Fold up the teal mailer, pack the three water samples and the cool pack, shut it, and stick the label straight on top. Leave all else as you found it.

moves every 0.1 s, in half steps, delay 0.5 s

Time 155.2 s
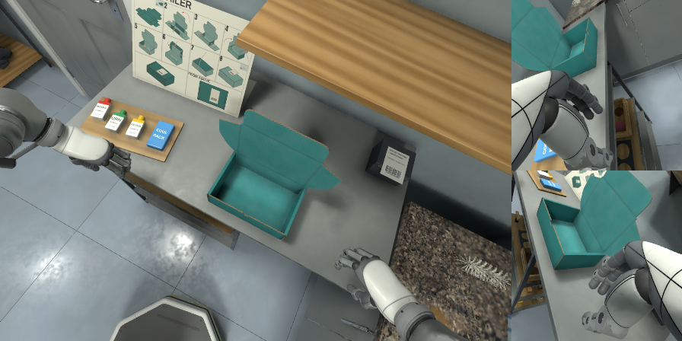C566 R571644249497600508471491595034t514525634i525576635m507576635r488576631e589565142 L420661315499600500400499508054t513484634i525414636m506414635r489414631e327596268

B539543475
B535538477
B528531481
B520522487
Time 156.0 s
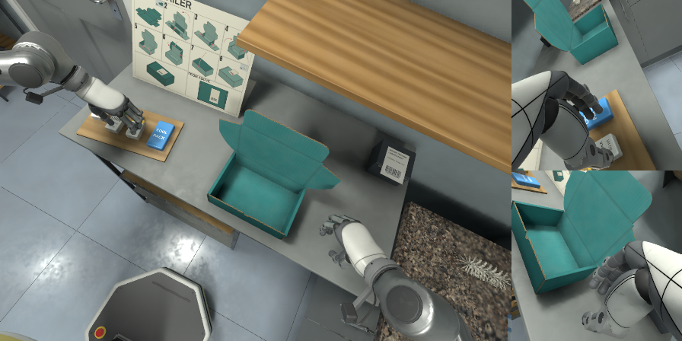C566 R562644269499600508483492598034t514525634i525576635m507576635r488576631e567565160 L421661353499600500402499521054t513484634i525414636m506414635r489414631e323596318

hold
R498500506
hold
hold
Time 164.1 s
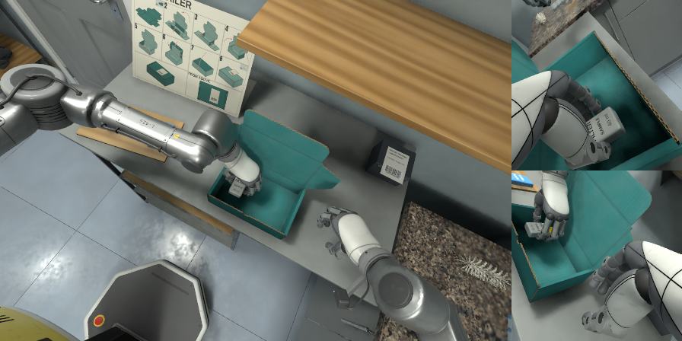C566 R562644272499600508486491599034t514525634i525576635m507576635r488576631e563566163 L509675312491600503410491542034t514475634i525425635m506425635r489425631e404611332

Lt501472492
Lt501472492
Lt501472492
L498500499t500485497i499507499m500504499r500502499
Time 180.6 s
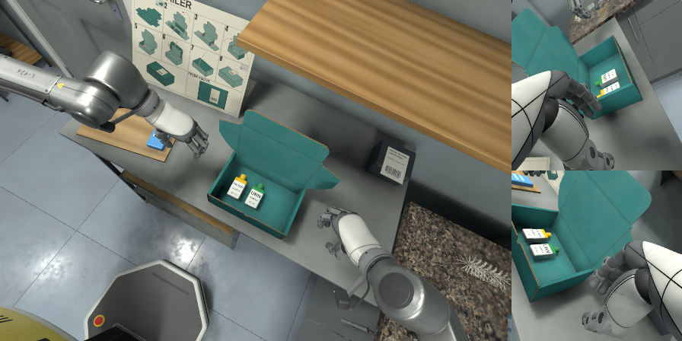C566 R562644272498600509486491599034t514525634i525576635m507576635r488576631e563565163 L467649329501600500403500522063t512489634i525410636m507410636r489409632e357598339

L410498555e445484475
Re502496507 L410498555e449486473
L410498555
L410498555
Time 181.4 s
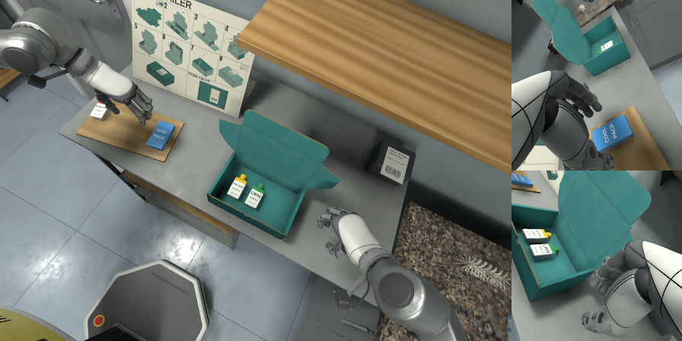C566 R562644272498600509486491599034t514525634i525576635m507576635r488576631e563565164 L428649353500600500402501521063t512489634i525410636m507410636r489409632e324590328

L415524552e489502491
L437546539
L470576517
L492574504
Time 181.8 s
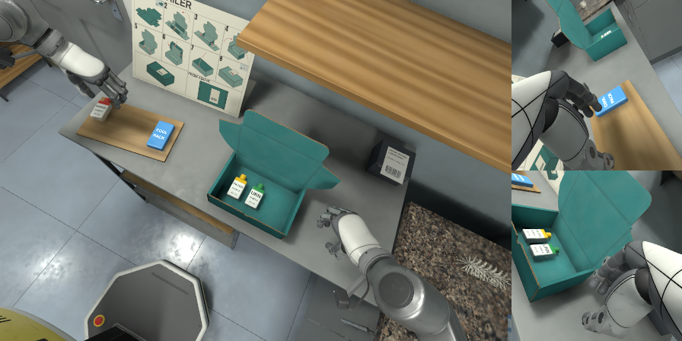C566 R561644272499600508486491599034t514525634i525576635m507576635r488576631e563565164 L411649364501600500402501521063t512489634i525410636m507410636r489409632e316589323

L500538497
hold
hold
hold
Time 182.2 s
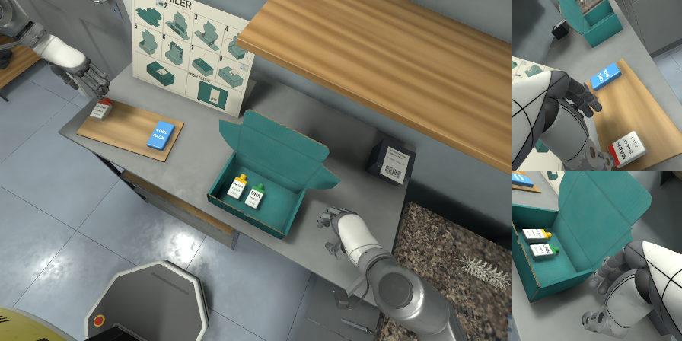C566 R561644272499600509486491599034t514525634i525576635m507576635r488576631e563565164 L393657376500600499402501521063t512489634i525410636m507410636r489409632e312590320

hold
L498526499t500497500i500501500m500502500r500501500
L497552497t501494501i500504500m500505500r500505500
L497554497t501494500m500505500
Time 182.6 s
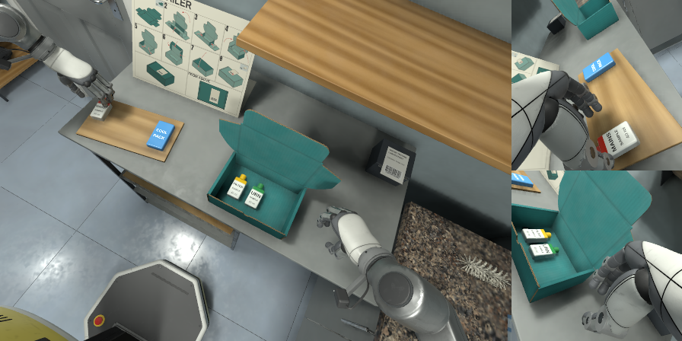C566 R561644272499600508486491599034t514525634i525576635m507576635r488576631e563565164 L393665376500600499402500521063t512489634i525410636m507410636r489409632e313595321

L498540496i500505500m500506500r500505500
L498534496t501496500i500505500m500506500r500505500
L497530497t501497500i500505500m500506500r500505500e507514504
L498518499t501496500i500506500m500506500r500506499e507508504
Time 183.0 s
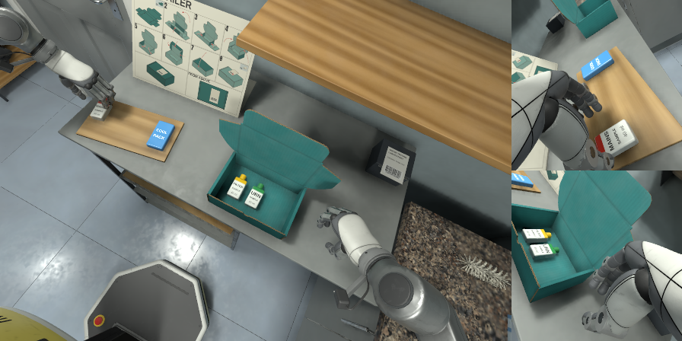C566 R561644272499600508486491599034t514525634i525576635m507576635r488576631e563565164 L393669375500600499402500521061t512488634i525410636m507410636r489409632e313596321

Lt501496500i500506500m500506500r500506499e506500505
Lt501496500i500506500m500506500r500506500
Lt501496500i500506500m500506500
Lt500501500i500506500m500506500r500505500
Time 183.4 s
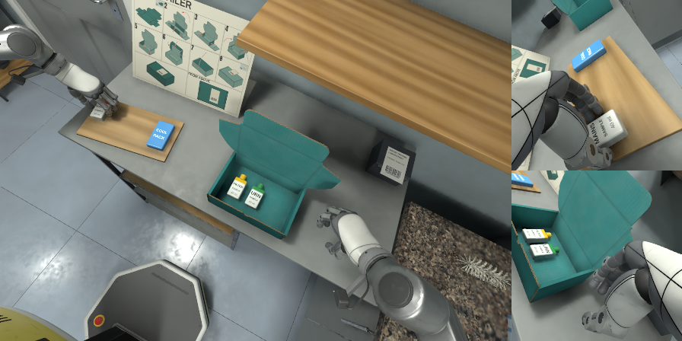C566 R561644272499600508486491599034t514525634i525576635m507576635r488576631e563565164 L393678375500600499402500521048t513482634i525417636m507418636r489416632e314601321

Lt500499500i500502499m500502499r500506500
Lt501488498i499506498m499504498r500502500
Lt502475494i499510497m499507497r500502499
Lt503468491i498515496m499507498r500504499
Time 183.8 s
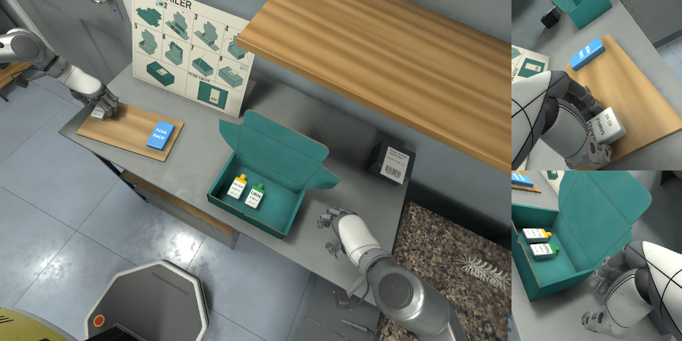C566 R562644272499600509486491599034t514525634i525576635m507576635r488576631e563566164 L393679375500600500402500521039t514478634i525423636m507423636r489423631e315601322

L500500497500502500500t503470491m500507498
L500492497t503471492i498516496m500508498r500504499
L500482497t502471492
L498466499t502471492r500505499
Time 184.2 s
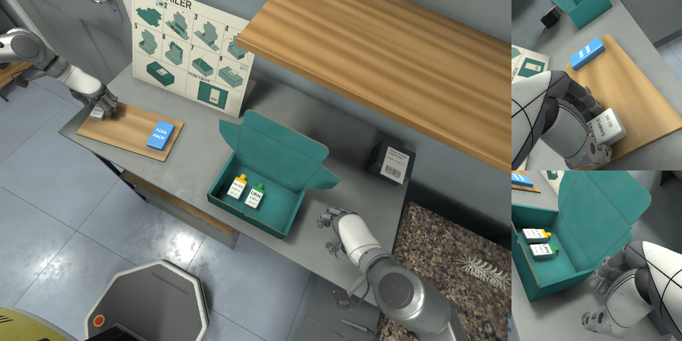C566 R562644272499600509486491599034t514525634i525576635m507576635r488576631e563566164 L393679375500600500402500521036t514478634i525426635m506426635r489426632e315601322

L498454499t502471491
L500442497t502471491
L498436496t502471491
L498456499t502471491
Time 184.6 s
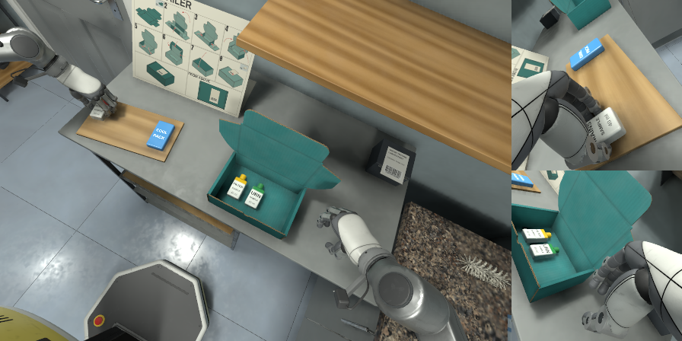C566 R561644272499600508486491599034t514525634i525576635m507576635r488576631e563566164 L393678375500600500402500522034t514476634i524426635m506426635r489426632e315601322

Lt502471492
Lt502472492
Lt502471491
L500490497t502471491
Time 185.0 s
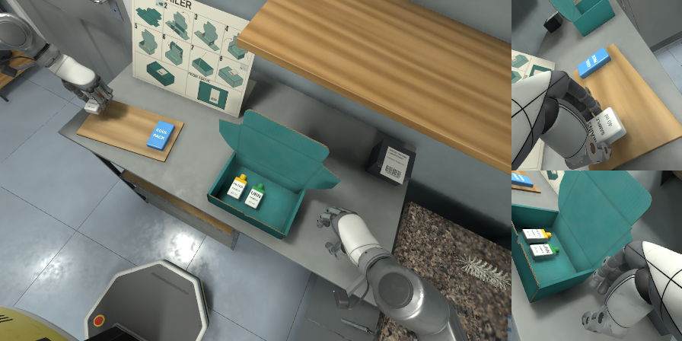C566 R561644272499600508486491599034t514525634i525576635m507576635r488576631e563566163 L393668375500600500402500522034t514476634i524426636m506426635r489426632e313597321

L504454493t502471491
L513420487t501471491
L544428469t501472491e506470502
L575458450t501472491e517482511
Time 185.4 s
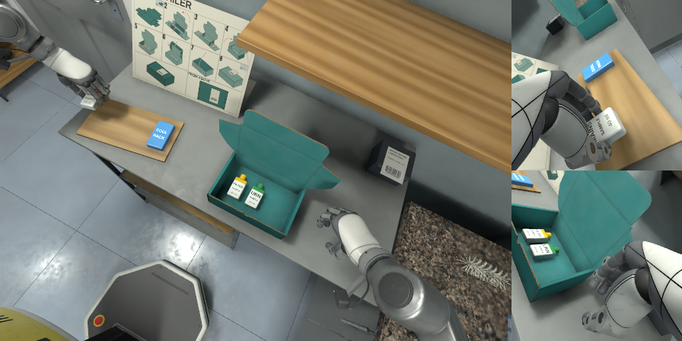C566 R561644272499600508486491599034t514525634i525576635m507576635r488576631e563566163 L393665375500600500402500522034t514476634i524426636m506425635r489426632e313595321

L591480443500498500500t501472491e526494519
L593490442t501472492i499516495
L591494440t501472492
L590496439t501472492
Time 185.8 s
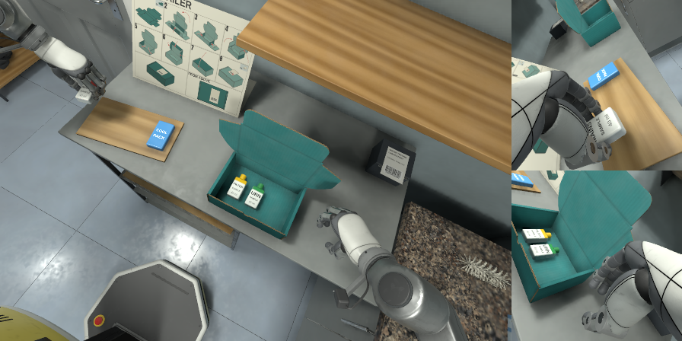C566 R561644272499600508486491599034t514525634i525576635m507576635r488576631e563566163 L395654374500600500402500521034t514476634i524426636m506425635r489426632e312591320

L590496439t501471492
L590498439t501471492e554514532
L591498440t501471492e560512531
L591498440t501471492r500505498e565512531
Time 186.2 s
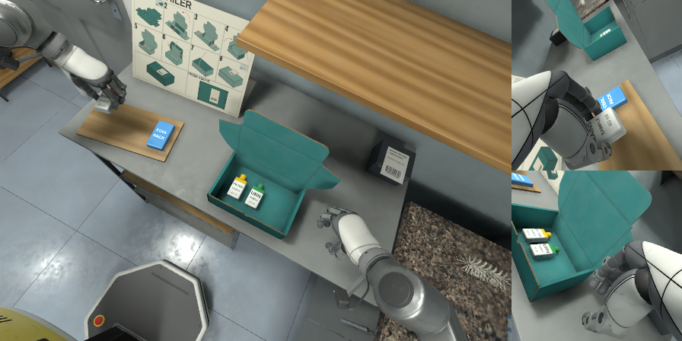C566 R562644272499600508486492599034t514525634i525576635m507576635r488576631e563565164 L415650362499600500402499521034t514476634i525426635m506426635r489426632e316588323

L591498440t501471492
L590498442500500497500t501471492
L591498443500502497500t501471492r500504499
L593498445501504496500t501471492m500507498
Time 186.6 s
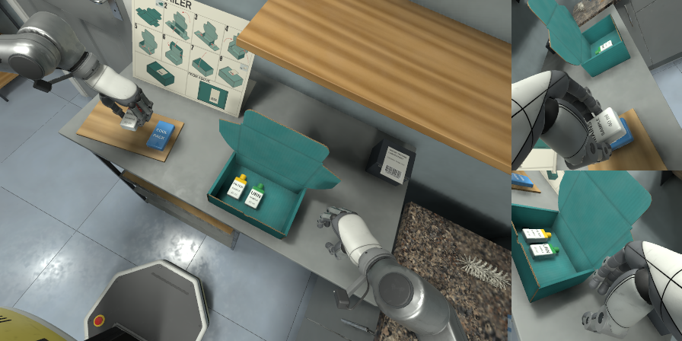C566 R561644272499600508486491599034t514525634i525576635m507576635r488576631e563565164 L435650348499600500402499521034t514477634i525426635m506426635r489426632e326591329

L593500447499504494500t500471492i499515496
L592498449499504494500t500471492
L592500452499504494500t500471492
L594500453498506493500t500471492e594518503
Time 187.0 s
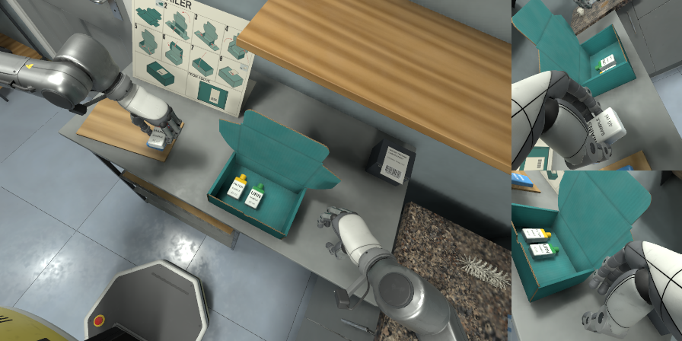C566 R562644272499600508486491599034t514525634i525576635m507576635r488576631e563565164 L456650336500600500402500521034t514477634i525426635m506426635r489426631e342594336

L594500456498508493500t500471492e595512498
L595500457499508492500t500471492
L596500460499508492500t500471492
L597500461498510490500t500471492
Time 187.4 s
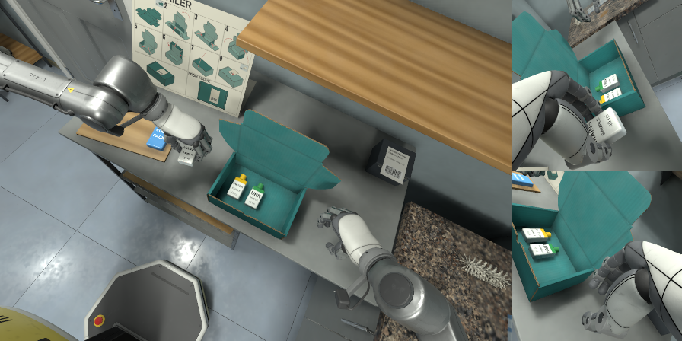C566 R562644272499600508486491599034t514525634i525576635m507576635r488576631e563565164 L477650324502600499403502524034t514477634i525426635m507426635r489426631e361599339

L597500461498510490500t500471492
L597500461499510489500t500471492
L596504463499510489500t500471492
L592514465498510490500t500471492e590512460
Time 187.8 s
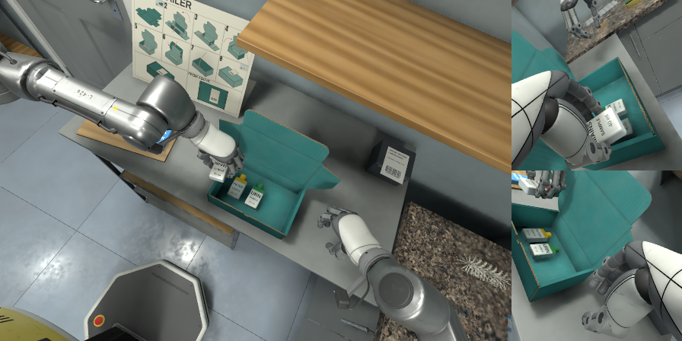C566 R562644272499600508486491599034t514525634i525576635m507576635r488576631e563565164 L498650314506600497405507529034t514477634i525426635m507426635r489426631e382602339

L573536472499506492500t500471491
L549562481501504493500t500471491
L523584491t500471492
L503590500t500471492
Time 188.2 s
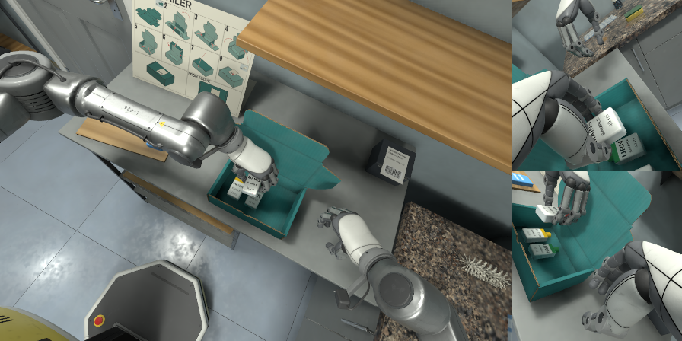C566 R562644272499600508486491599034t514525634i525576635m507576635r488576631e563565164 L520651305511599494408513537034t514477634i525426635m507426635r489426631e403606334

L495574503t500471492
L495550503t500471492
L496534499t500471492
L496526499t500471491
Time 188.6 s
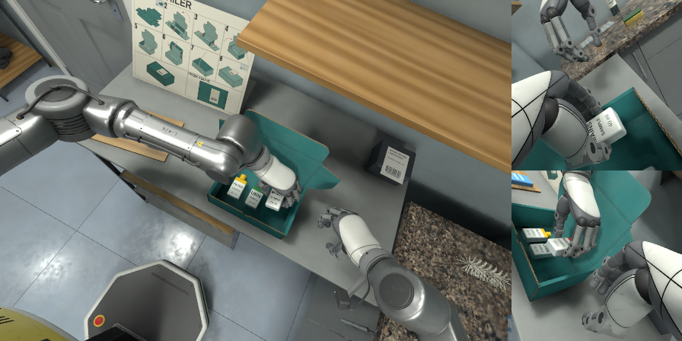C566 R562644272499600508486491599034t514525634i525576635m507576635r488576631e563565164 L535661299515599492410517541034t514476634i525426635m507426635r489426631e418611326

L497522500t500471491
L497520500t500471491
L496512499t500471492
Lt500472492
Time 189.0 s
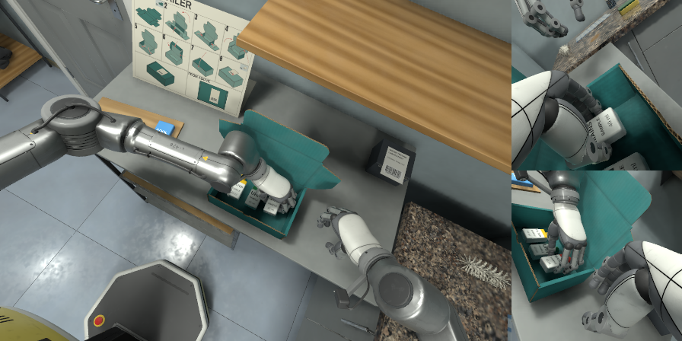C566 R562644272499600508485491599034t514525634i525576635m507576635r488576631e563565164 L536675300516598492410517541034t514477634i525426635m507426635r489426631e419620322

Lt499472492
Lt499472492
Lt499479495i498512497m500506498r500504499
L494506501t500493498i499504499m500502499r500501500
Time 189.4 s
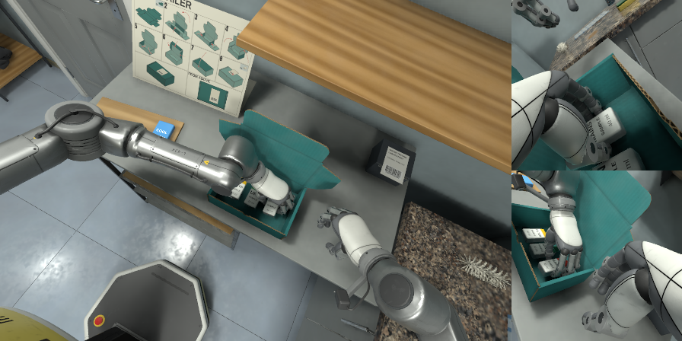C566 R562644272499600509486491599034t514525634i525576635m507576635r488576631e563565164 L536680300516598493410517541034t514476634i526426635m507425636r489426631e419623321

L492500501t500501500i501500500m500499500r500499500
L489476501i501500500e495484509
L486446504t500501500i501500500r500499500
L486418504t500500499i500499500m500499500
L487404503t500502500i499497500m500497500r500497500
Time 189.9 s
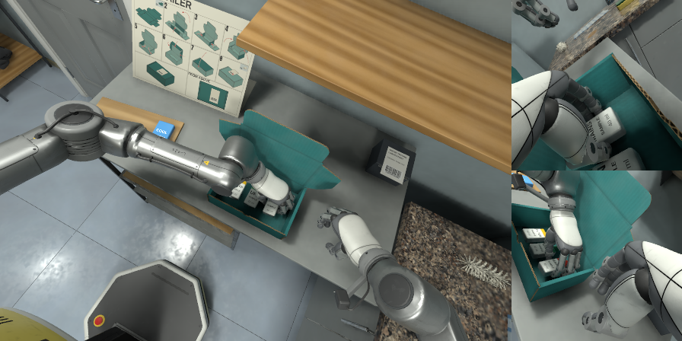C566 R562644272499600509486491599034t514525634i525576635m507576635r488576631e563565164 L536680300515599493410517541034t514476634i525426636m507425636r489425631e419623321

L487396503t499505500i499493500m500493500r500493500
L483400504t499508501i499491500m500491500r500490500
L450436516499496504500t499509500i500490499m500490499r500489500e464454527
L415476531502492507500t498509500i500490499m500490499r500489500e431474536
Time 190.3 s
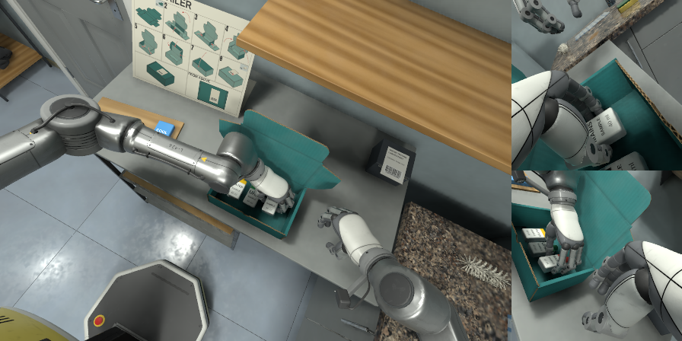C566 R562644272498600508486491599034t514525634i525576635m507576635r488576631e563565164 L534675300516599493410517541038t514479634i526424636m507424636r489424632e417620323

L397494539502490507500t498510500i500489500m500489500r500490500
L394498540501490508500t499509500i500490500m500490500r500491499
L397498537501490511500
L398500535501490511500
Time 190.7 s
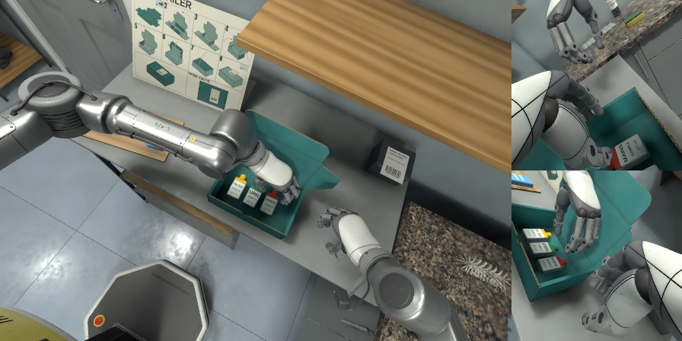C566 R562644272498600509486491599034t514525634i525576635m507576635r488576631e563565164 L532653301516598493410518541050t513483634i525417636m507417636r489417632e414609328

L397498537502490510500r500499500
L397498539502490510500
L397498542501490508500e414474507
L398500545501492508500e411474501
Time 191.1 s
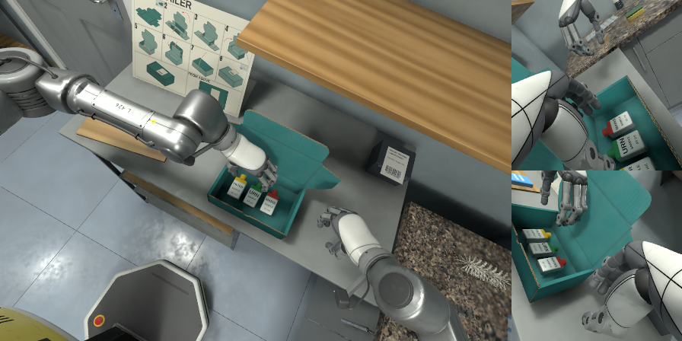C566 R561644273499600509485491599034t514525634i525576635m507576635r488576631e563565164 L512650309512599496407513534075t511495634i525404635m507404635r489404632e396605336

L401498550501494508500
L407498555
L412500565501500506500
L417500572501504506500
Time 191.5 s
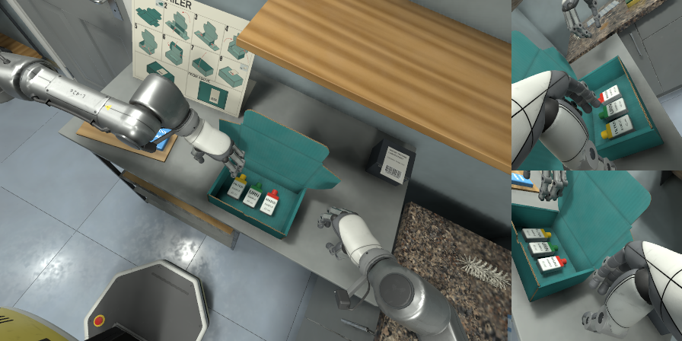C566 R562644272498600509486491599034t514525634i525576635m507576635r488576631e563565164 L490650318506600499404506527080t511498634i525401635m507401635r488401631e376603339

L420496577500506503500
L424500580500506500500
L426514576500506500500
L437534567499506502500
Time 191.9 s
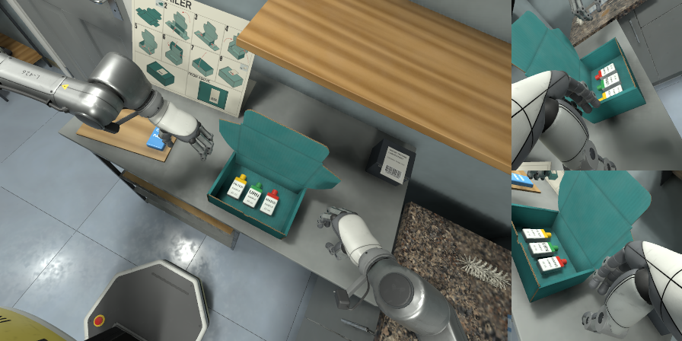C566 R562644272498600508486491599034t514525634i525576635m507576635r488576631e563564164 L472649327502600500403502523080t511498634i525401635m507401635r488400631e356597339

L461566541e493526496
L484588513
L497560500502500501500
L498518499
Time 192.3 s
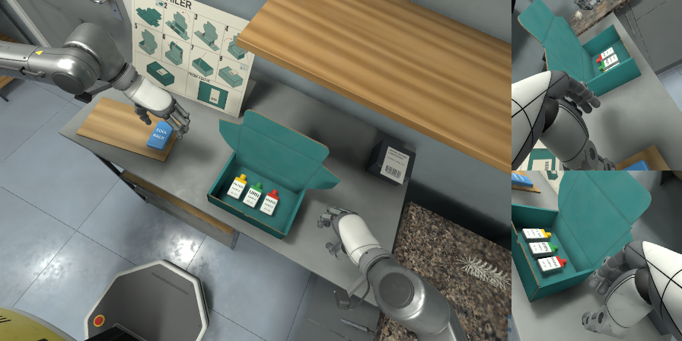C566 R562644272498600509486491599034t514525634i525576635m507576635r488576631e563564164 L453649346501600500403501526080t511498634i525401635m507401635r488400631e343595336

hold
hold
hold
L498500499
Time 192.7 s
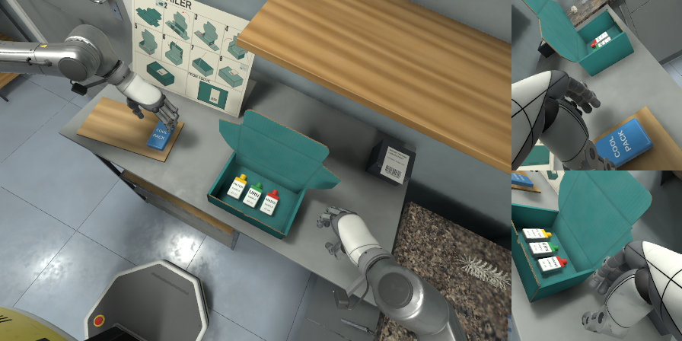C566 R561644272499600508486491599034t514525634i525576635m507576635r488576631e563565164 L444662355500600499404501529080t511498634i525401635m507401635r488400631e340600335

L497514500t501496500i500505500m500504500r500504500
L496540499t501495500i500506500m500505500r500506500
L496552499t501495500i500506500m500505500
L496546499500498500500t501495500i500506500m500505500r500505500
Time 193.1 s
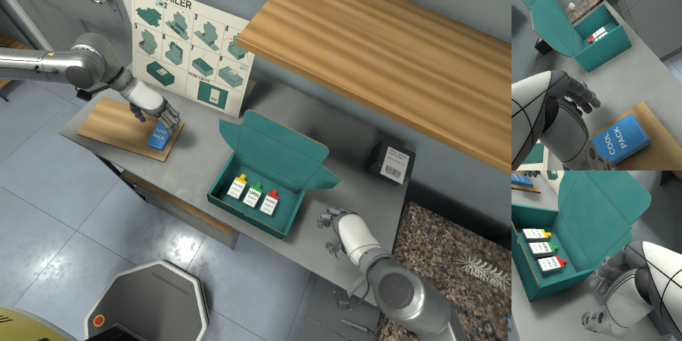C566 R562644272499600509486491599034t514525634i525576635m507576635r488576631e563565163 L444665355500600500404500529080t511498634i525401635m507401635r488400631e340601335

L496536499t501495500i500506500m500505500r500505500
L496534499t501495500i500506500m500505500r500505500
L497526497t501495500i500506500m500505500r500505500
L498512499t501495500i500505500m500505500r500505500
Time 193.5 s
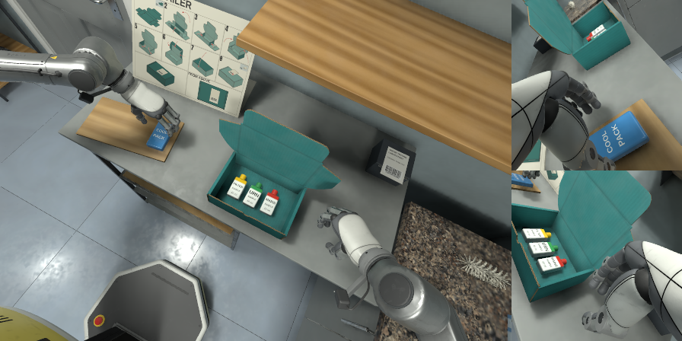C566 R562644272499600508486491599034t514525634i525576635m507576635r488576631e563565164 L444669355500600500404500529074t511495634i525405635m507404635r489404631e340604334

Lt501496500i499500500m500505500r500505500
Lt501496500i500499500r500505500
Lt501496500m500505500r500505500
Lt500500501r500499500
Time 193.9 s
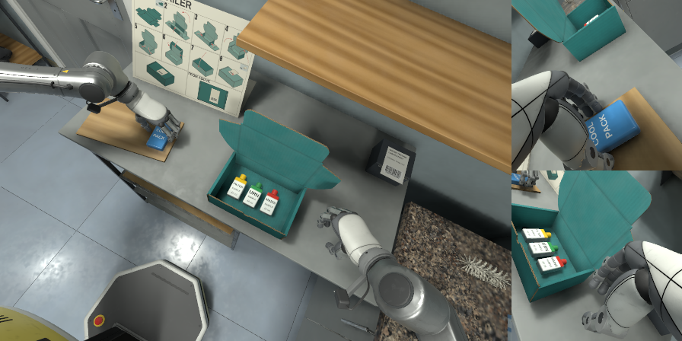C566 R562644272499600508486491599034t514525634i525576635m507576635r488576631e563565164 L444678356500600499404500528061t512489634i525413635m507410635r489410631e341609334

Lr500499500
Lm499505500
Lt500494499i499503500m499501500
Lt501483497i499509499m500504499r500502500
L496498499t502473494i499514498m500507498r500504500
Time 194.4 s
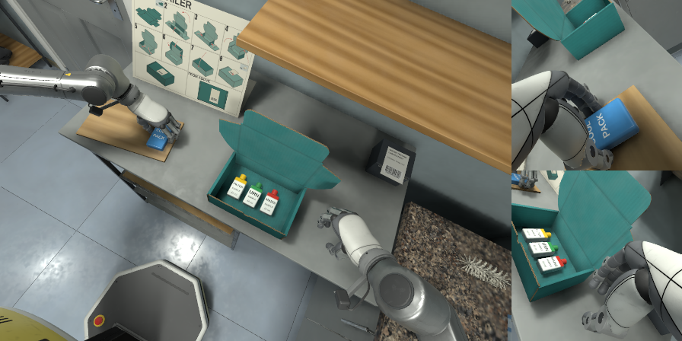C566 R562644272499600509486491599034t514525634i525576635m507576635r488576631e563565164 L444679355500600500404500528055t513485634i525414635m507413635r489416631e341610334

L496488499t502471494i499515498m500509498
L497474500t502471494i499517498m500511498r500505499
L498462499t502472494i499517497
L498448496t502471493e497470503
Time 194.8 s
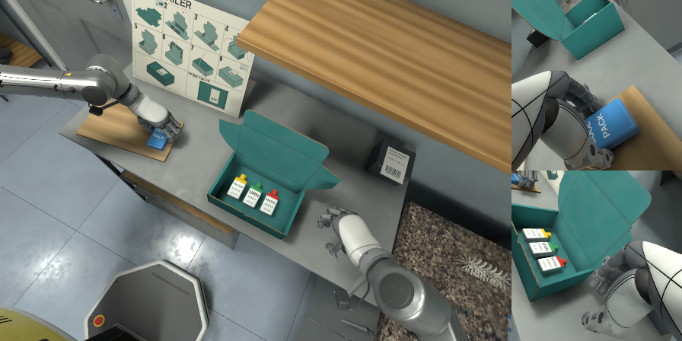C566 R562644272499600509486491599034t514525634i525576635m507576635r488576631e563565164 L444679355500600500404500528052t513484634i525415635m507416635r489415631e341610334

L497434497t502471493e499464504
L497444500t502471493m499510498e502472504
L498472499t502471493i499515497e503488503
Lt502470493
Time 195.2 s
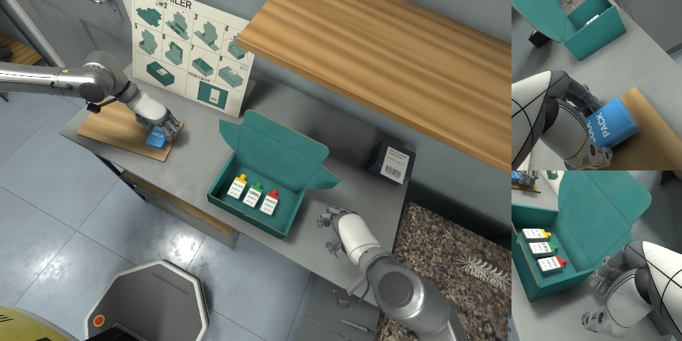C566 R562644273499600508486491599034t514525634i525576635m507576635r488576631e563565164 L444676356500600500404500528049t513482634i525417636m507416635r489416631e340609334

Lt502470493
Lt502471493
L500474497t502471493
L501432496t502470493
